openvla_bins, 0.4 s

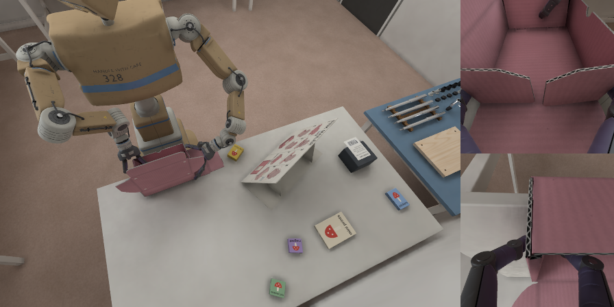R -424 99 1056, 22 86 45, 93 -34 18, 18, tips 0 -15 145, 0 20 146. L -205 46 1111, -82 52 23, -39 -81 44, 126, tips 0 93 134, 0 -91 135. Base. Camera 1023, 2 -48 -88

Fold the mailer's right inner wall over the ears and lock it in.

128 129 128 125 120 132 6 128 128 128 128 128 128 128 128 128 128 128 128 255 128 128 128 128 128 128 128 128 128
